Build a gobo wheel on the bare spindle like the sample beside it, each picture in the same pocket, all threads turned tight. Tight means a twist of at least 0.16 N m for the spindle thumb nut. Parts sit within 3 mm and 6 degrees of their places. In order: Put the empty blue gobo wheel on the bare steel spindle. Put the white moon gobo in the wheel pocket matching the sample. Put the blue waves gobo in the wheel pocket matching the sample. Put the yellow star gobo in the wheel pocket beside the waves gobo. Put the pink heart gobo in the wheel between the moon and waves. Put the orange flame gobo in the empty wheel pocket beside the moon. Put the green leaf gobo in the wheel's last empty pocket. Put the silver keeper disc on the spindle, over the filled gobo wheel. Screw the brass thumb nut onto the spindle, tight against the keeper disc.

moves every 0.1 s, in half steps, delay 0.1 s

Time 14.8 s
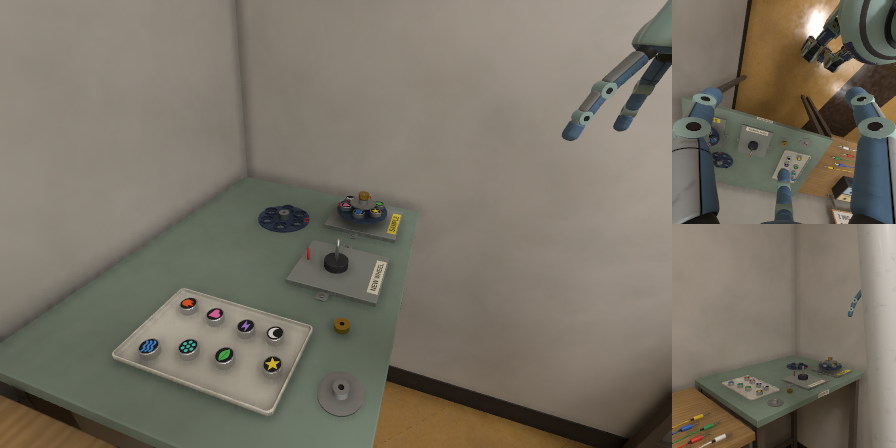C531 R596524353500600500452500412142t500418647i571541647m429541647e626454272

hold
B503499500
B512495500
B525491500
B536486500
B546483500
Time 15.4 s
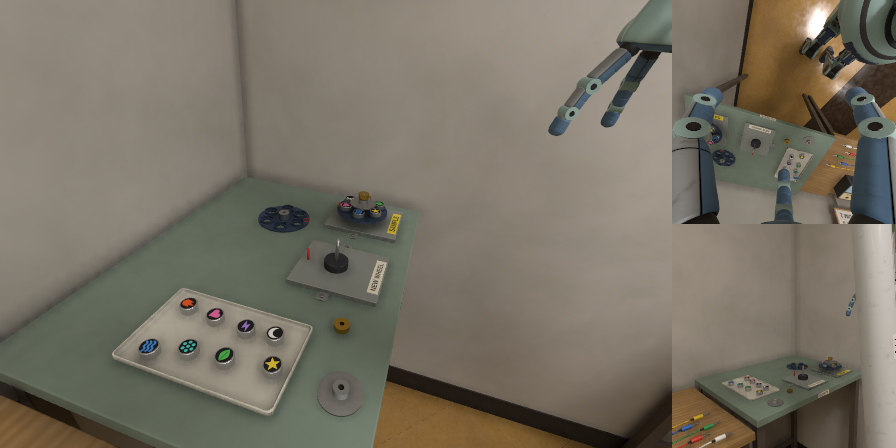C531 R590524361500600500452500413142t500418647i571541647m429541647e619454280

B554480500
B558478500
B559477500
B558478500
B555480500
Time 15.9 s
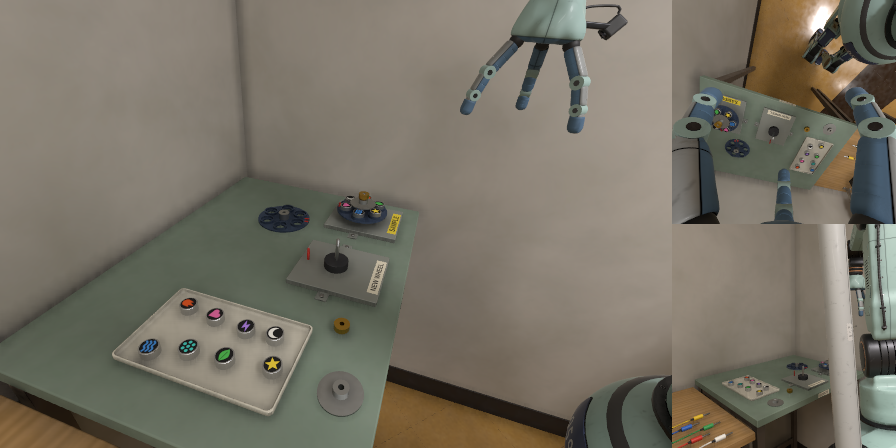C531 R568524386500600500452500413142t500418647i571541647m429541647e598454305

B549482500
B540485500
B530489500
B519493500
hold
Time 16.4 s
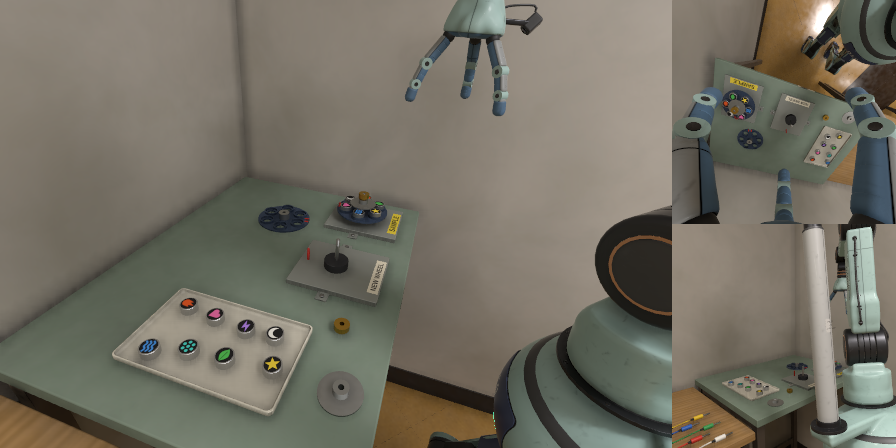C531 R554524403500600500452500413142t500418647i571541647m429541647e584454321

hold
hold
hold
hold
hold
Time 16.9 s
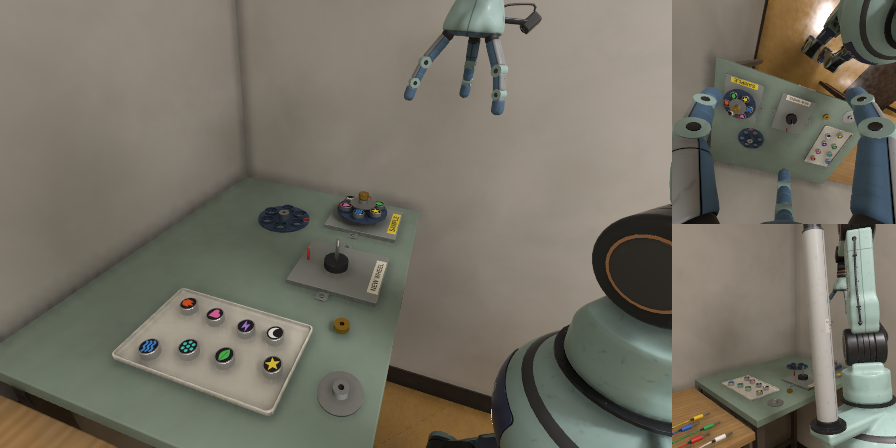C531 R554524402500600500452500413142t500418647i571541647m429541647e584454321

hold
R501502499t500501500i499500500m501500500
R500514500t500512500i490494500m510494500
R497528500
R490550498500504500500t500511500i491495500m509495500
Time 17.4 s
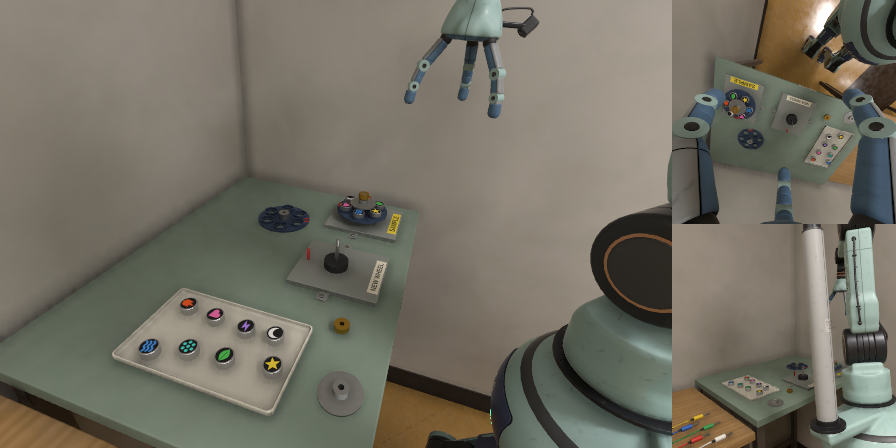C531 R554527402500600500452500413129t500428647i563536647m437536647e584454321

R476568495501508501500t500507499i491495499m509495499
R447586489501512501500t500506500i491495500m509495500
R419596482500516500500t500505500i491495500m509495500
R398602476500518500500t500506500i490494500m510494500
R391602475501518501500t500507500i490494500m510494500
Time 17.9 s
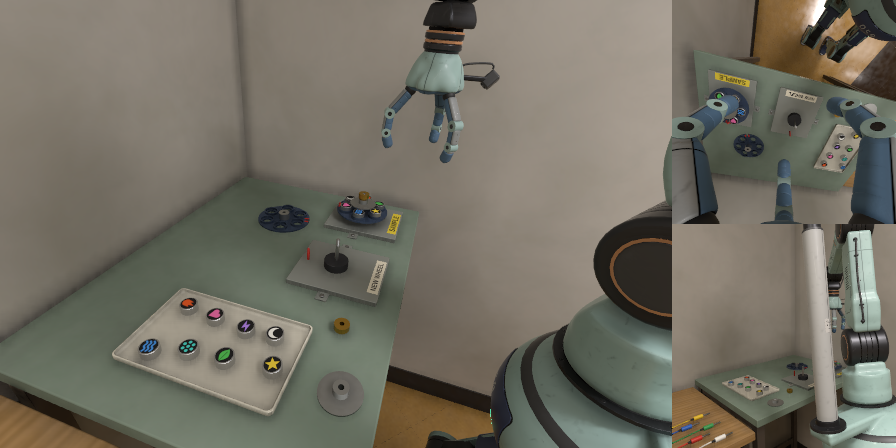C531 R538550398501600500441500419104t500437647i551529647m449529647e579455330

R388602474500518503500t500508500i490494500m510494500
R389596476500520503500t500508500i490494500m510494500
R401590476500520503500t500508500i490494500m510494500
R419582482500518503500t500508500i490494500m510494500
R452570489501512501500t500508500i489494500m511494500
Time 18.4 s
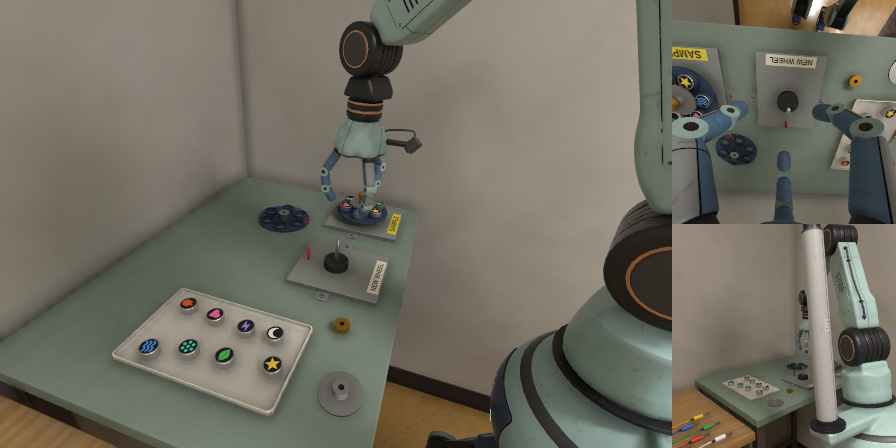C531 R511576392501600500428500431073t500449647i536521647m464521647e562462344

R478560496t500511500i489494500m511494500
R493546498500502503500t500512500i490494500m510494500
R500536500t500512500i495497500m505497500
R501526501t500512500i496498500m504498500
R500516500500500500500t500504499i498499499m502499499
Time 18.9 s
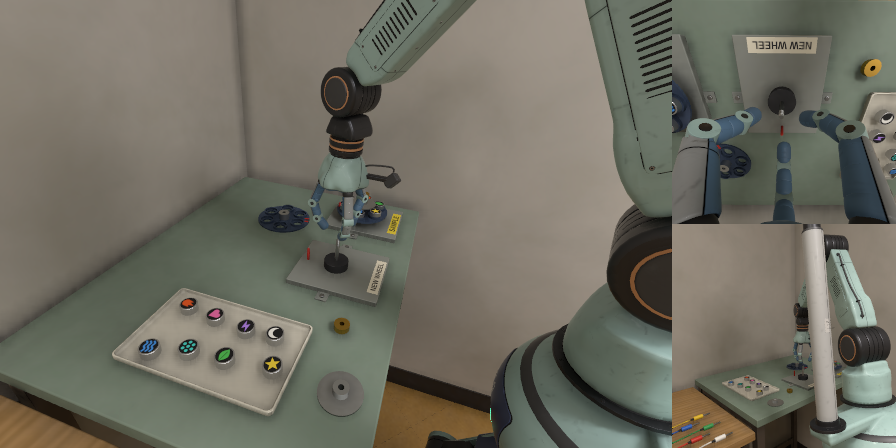C531 R508588392500600500426500432044t500466647i524514647m476514647e556466349

R500508500t500507498i488493496m512493496
R500504500t500505500i499499500m501499500
Rt500507498i493496497m507496497
Rt500514495i487493493m513493493
Rt500501501i504502501m496502501
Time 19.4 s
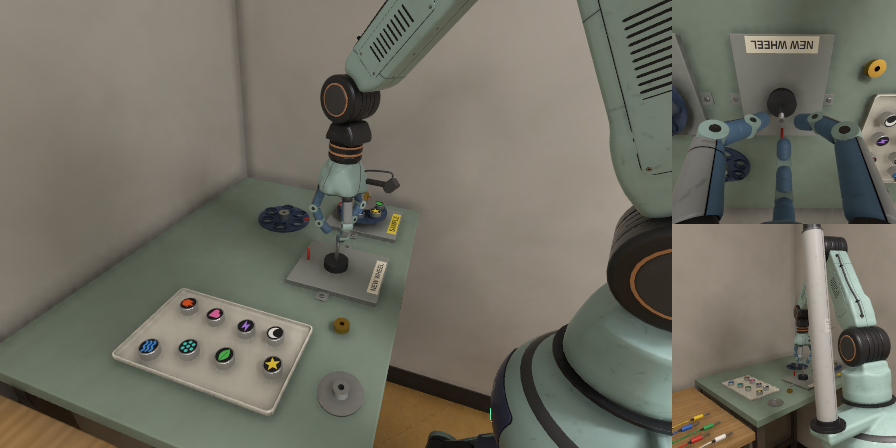C531 R508589392500600500426500432023t500476644i515509643m485509643e555467349

hold
R499500501500504500500
R494504511500528500500t500497501
R486508523500556500500
R471512542500582500500
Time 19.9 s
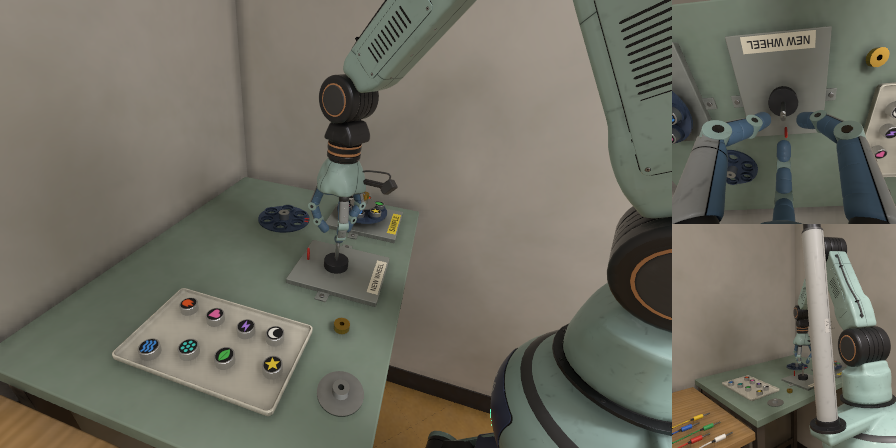C531 R507590394500600500414500450036t500474647i522513646m478513646e554468351

R460514560500598500500
R455518570500606500500
R452522573500606500500
R451524574501608501500
R451524574501608501500
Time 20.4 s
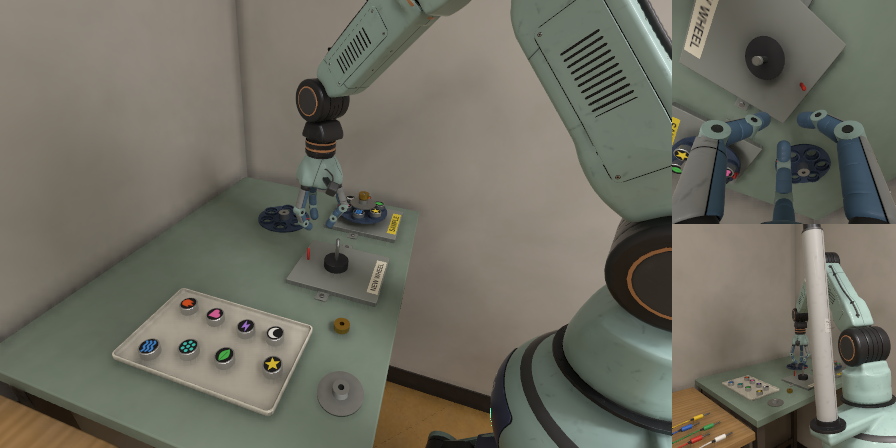C531 R495595413501600500410501543036t500474647i522513646m477513646e544481363

R452522573501606501500
R451522574501608501500
R454520574501608501500
R454518574501608501500
R454516571501608501500
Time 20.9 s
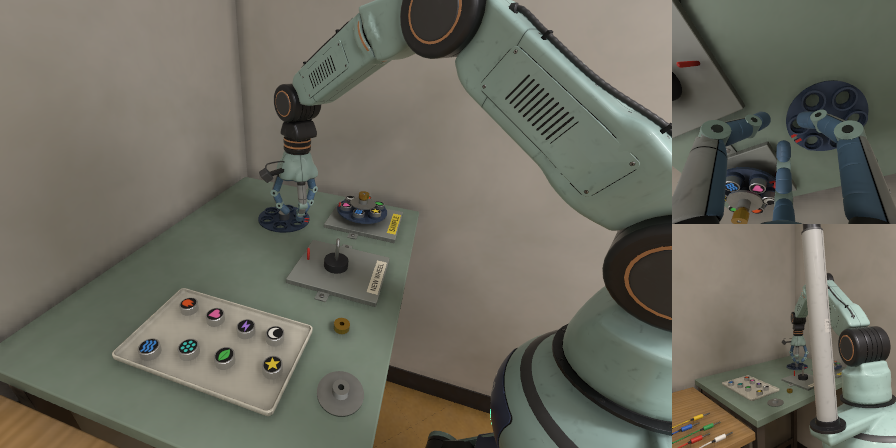C531 R482600433501600499488501599036t500474647i522513646m477513646e535500376

R456514564501604501500
R466510549501590501500
R478506533501570501500
R491502517501540501500
R497502506501514501500
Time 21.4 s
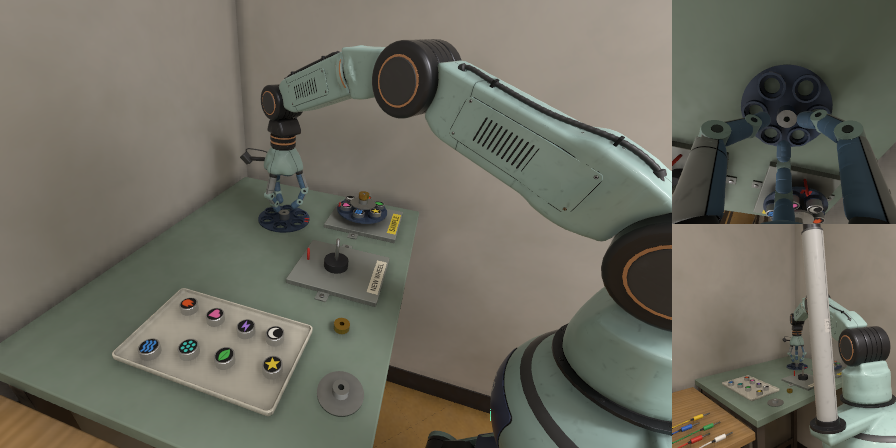C531 R474603444500600499556500583036t500474647i523513646m477513646e531517383

R499502501
hold
hold
hold
R501508499
R501518499
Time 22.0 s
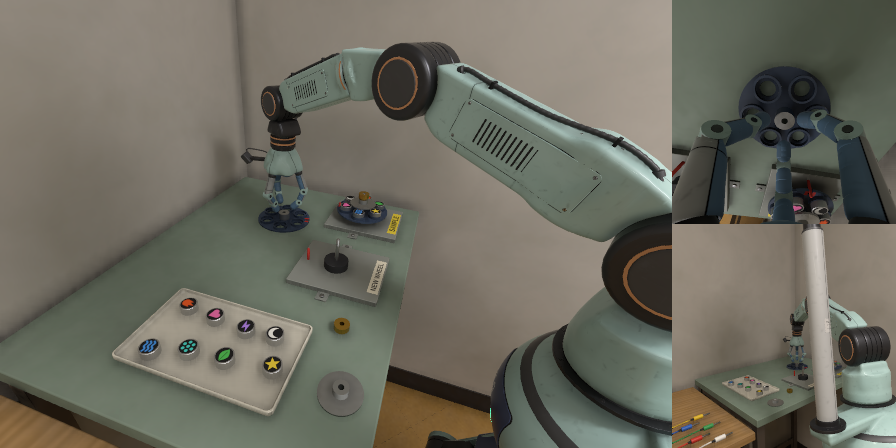C531 R474604444500600500557500582036t500474647i523513646m477513646e531517383

R501524501
R501526501
R500524500
R500516500
hold
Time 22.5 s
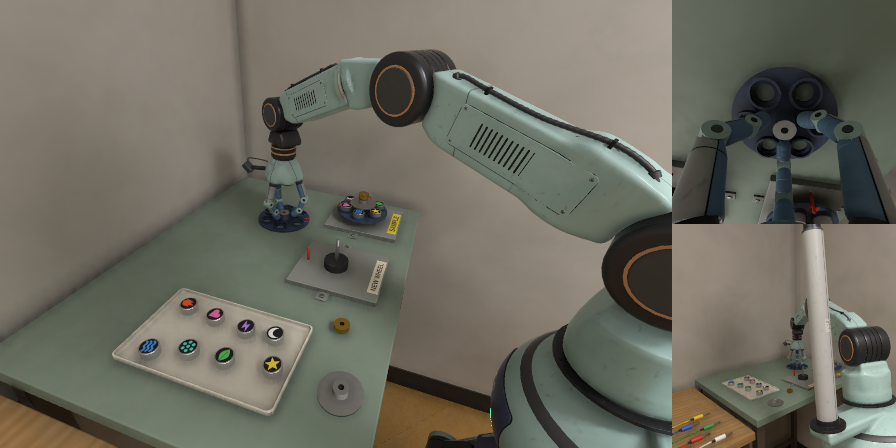C531 R474609444500600500557500582036t500474647i523513646m477513646e530520384

hold
R500500500
hold
Rt500505500i496498500m504498500
hold
R500502500t500505500i496498500m504498500
Rt500505500i496498500m504498500
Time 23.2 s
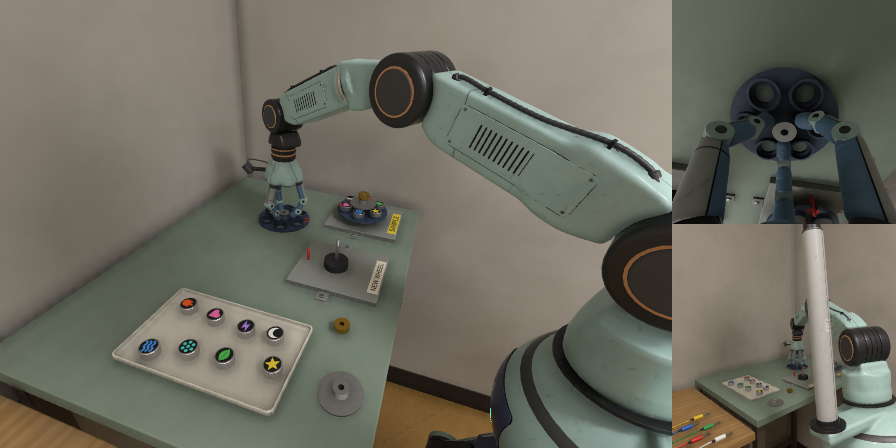C531 R474610444500600500557500582028t500478647i519511646m481511646e530520384

Rt500505500i496498500m504498500
Rt500505500i496498500m500501500
Rt500502499i497499499m503498499
Rt500506497i492495496m509495496
R500498500500498500500t500508496i489493494m512493494
R503484497500492500500
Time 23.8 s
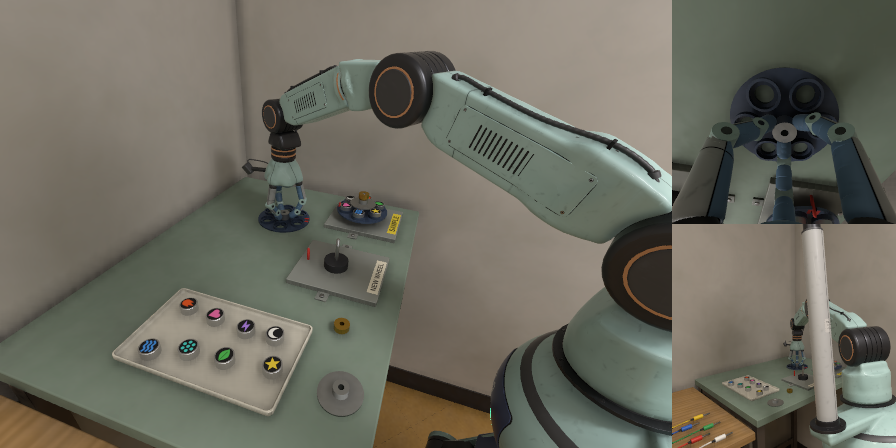C531 R474610444500600500556500583022t500482647i517510646m483510647e530520384

R506462492500478500500i490494495
R517432474500444500500t500508496i489494495
R529412455500408500500
R542408436501390499500t500509495i488493493m512493494
R551422425501386499500t500510495i486493492m514492493
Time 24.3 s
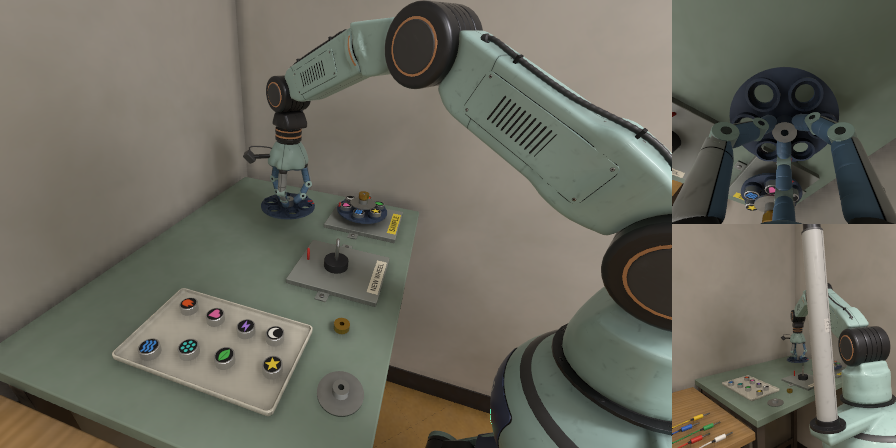C531 R480593435500600501499499600022t500482646i517509646m483510646e536499376

R554450419499384499500t500511495i485492492
R554478419499384499500
R552492421499384499500i486492493
R554496419500384497500
R554500419500384497500
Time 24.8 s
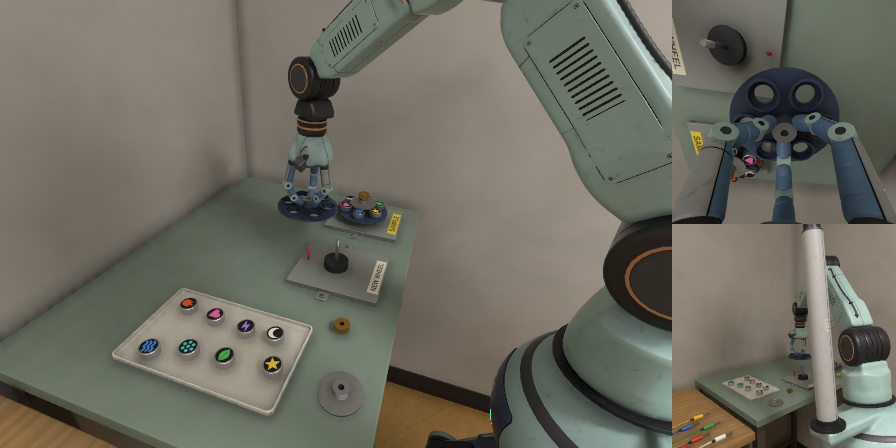C531 R495586414499600501411499546022t500482646i516509646m483510646e547477361

R552500421499384499500
R549502423499384499500
R548502430500388497500
R535500447500404497500
R522500467499424499500
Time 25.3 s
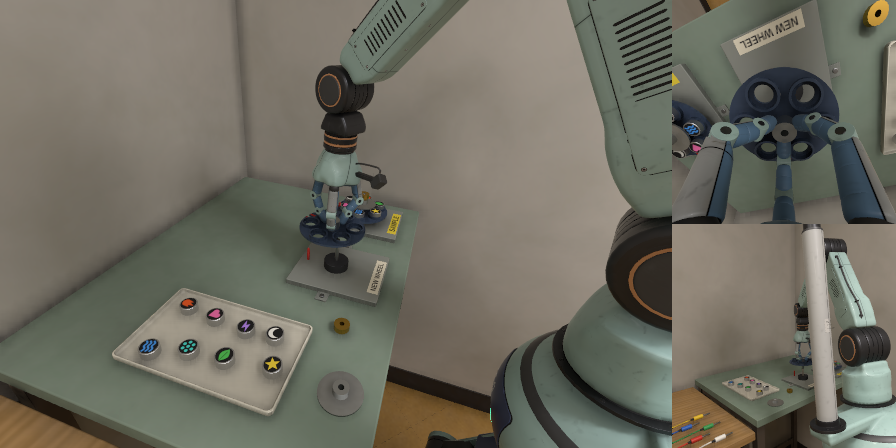C531 R507586394500600501415500448022t500482646i516509646m483510646e555467350

R509502486499456499500
hold
R500502500
R500502500
hold
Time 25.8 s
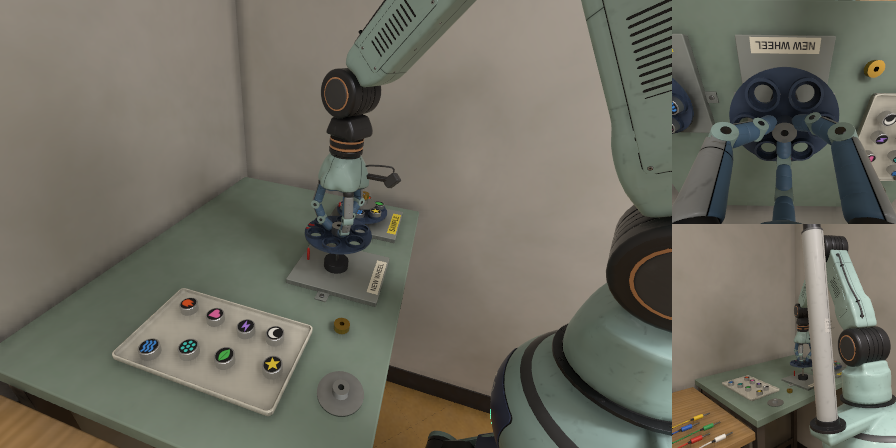C531 R508587393500600500427500432022t500482646i516509646m483510646e556466349

hold
R500500500
R500504500500502500500
R501506499
R501508499500502500500
R500508500
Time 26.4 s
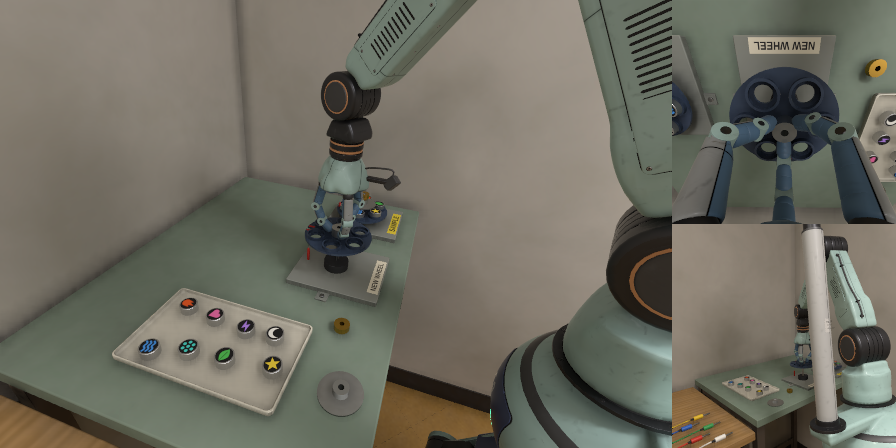C531 R509588393500600500426500433022t500482646i516509646m483510646e555467349

R500508500
R500508500
R500508500
R500506500
R500504500
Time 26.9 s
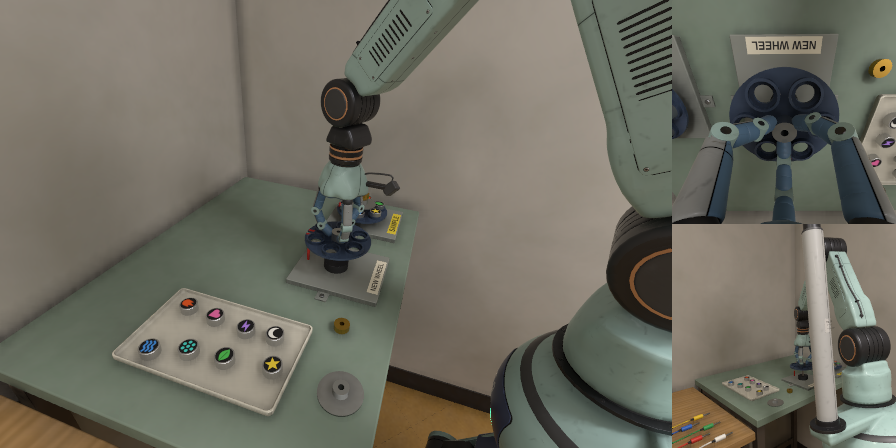C531 R509591393500600500426500433022t500482646i516509646m483510646e554467350

hold
hold
hold
R500506500
R500516500
R500528500
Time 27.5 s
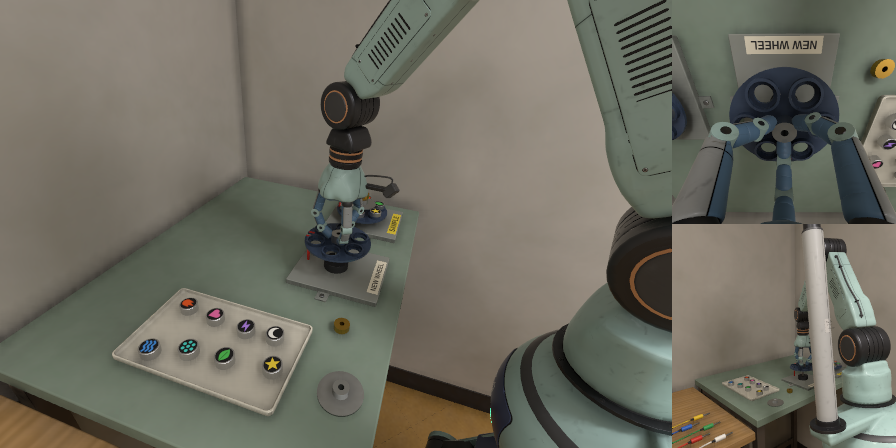C531 R509593393500600500426500433022t500482646i516509646m483510646e553468351

R500534500
R500534500
R500530500
R500524500
R500518500
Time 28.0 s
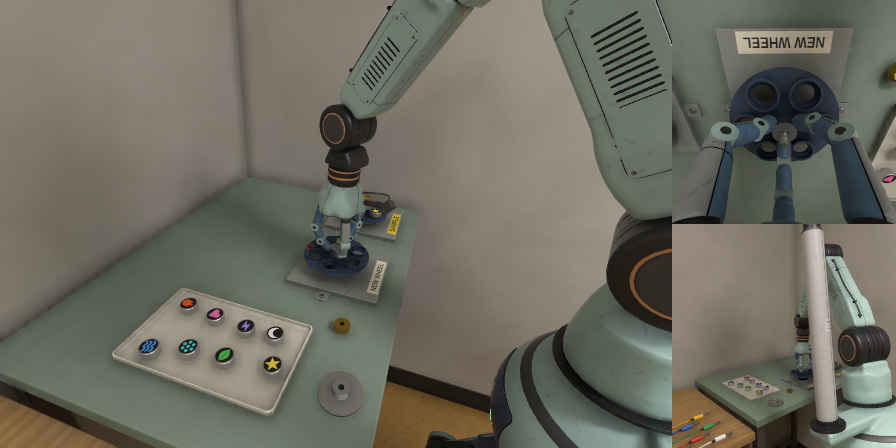C531 R509601393500600500426500433021t500482646i516509646m483510646e549472355

R500510500
R500504500
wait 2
Rt500508497i489494495m511494495
Rt500503499i496498498m504498498
R500498500t500499500i501501500m499501500
R500496500t500497500i503502500m497502500
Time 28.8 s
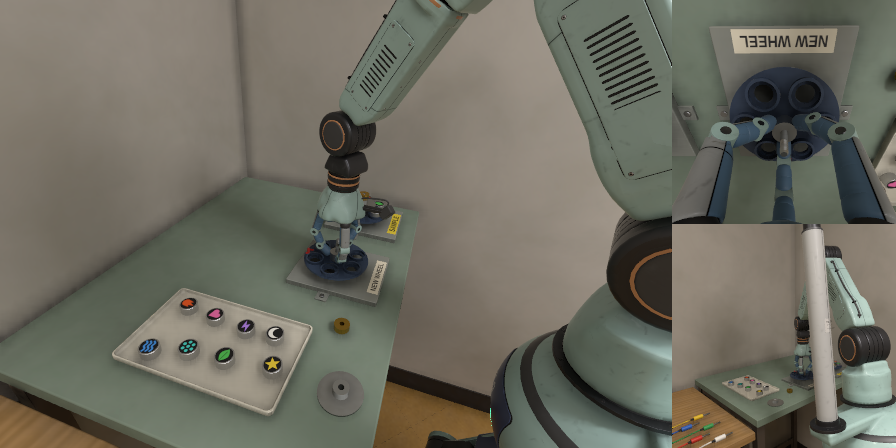C531 R509603393500600500426500433024t500481646i517510646m482510646e549473355

R500482500t500495500i504502500m496502500
R500464500t500493500i505503500m495503500
R496442493500504500500t500495500m497502500
R491430481500506500500i502501500
R477444453500510500500
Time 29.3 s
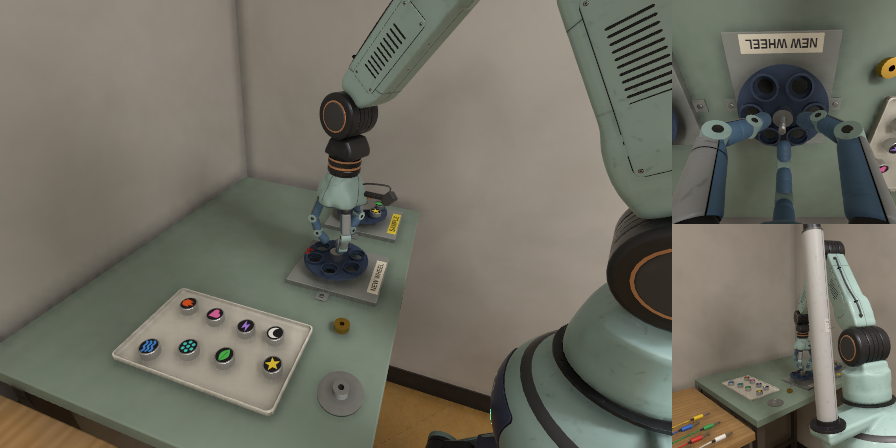C531 R508591391500600501424500435036t500474646i523513646m477513646e554467350

R463470426499516501500
R452490408499520501500
R447498397500520500500
R446508392499518499500
R447518394497518500500
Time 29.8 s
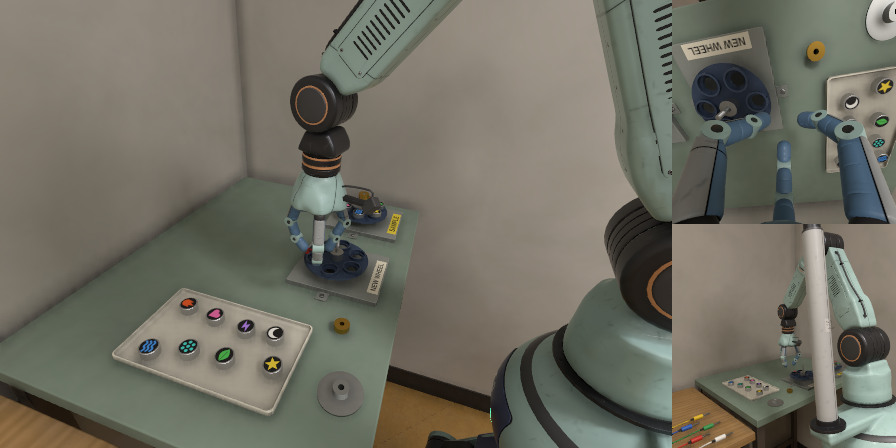C531 R495588366500600501414501449036t500474646i523513646m477513646e552465340

R447534397499520501500
R451546404499518501500
R464552427499516501500
R478548455499512501500
R490540480499506501500
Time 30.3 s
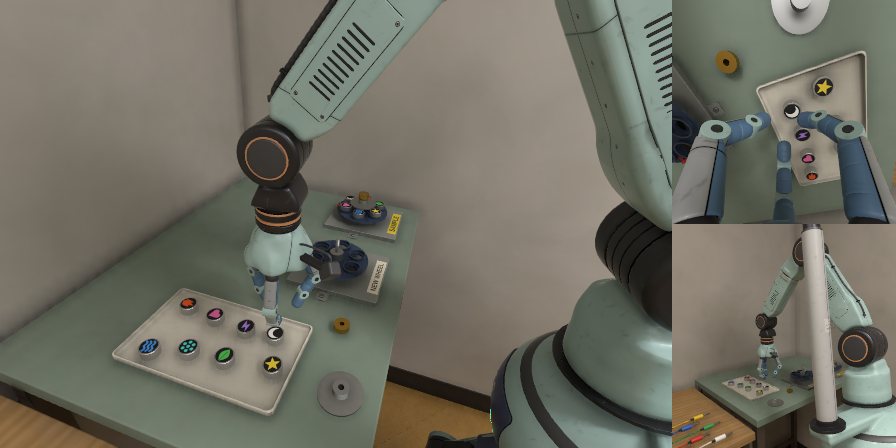C531 R484599345500600501407501462036t500474646i523513646m477513646e541471334

R495528494
R500518500
R501508501
hold
hold
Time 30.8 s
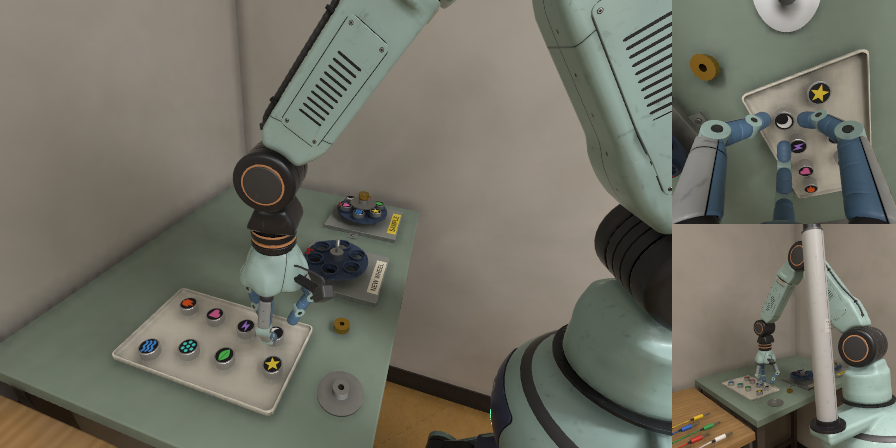C531 R484603344500600500407500463036t500474646i523513646m477513646e538473335

R499508501
R497516503
R497522503
R497524503
R499522501
R500514500
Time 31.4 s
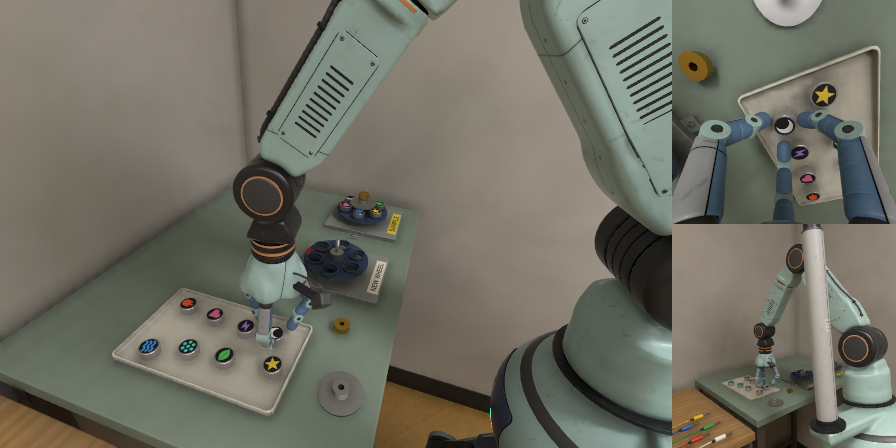C531 R483608345500600500407500463036t500474646i523513646m477513646e534476336

R500506500
R500502500
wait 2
Rt500504500i496498500m504498500
R500502500
Rt500504500
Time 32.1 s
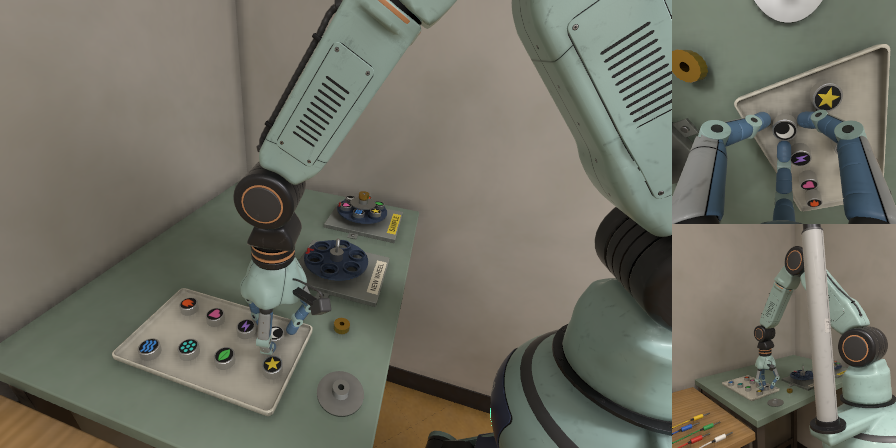C531 R483610345500600500407500463033t500476646i521512646m479512646e534477336

Rt500504500i496498500m504498500
Rt500504500i496498500m504498500
Rt500504500i500500501m501499500
Rt500503499i495497498m505497498
R500498500t500507496i489494494m510494494
R501484504500494500500t500511494i484491491m515491491
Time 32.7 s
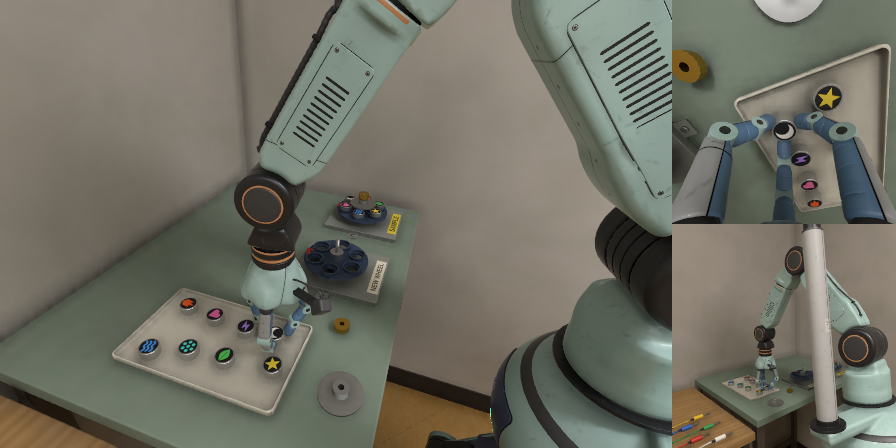C531 R483610345500600500407500463025t500480647i518511647m482511646e534477336

R505464514500484500500m514492492
R513434542500456500500
R522414575500426500500i486492493m513493494
R533414605500414500500
R538430622501410499500
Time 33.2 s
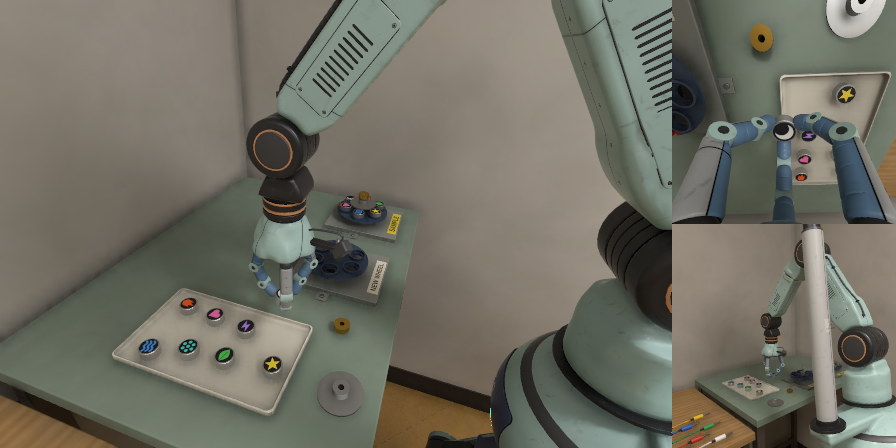C531 R488592360499600500435499424024t500481646i517510646m483510646e546468339

R539460629501408499500
R538490632501406499500
R539512627501408499500
R535524617501410499500
R527530589503422500500
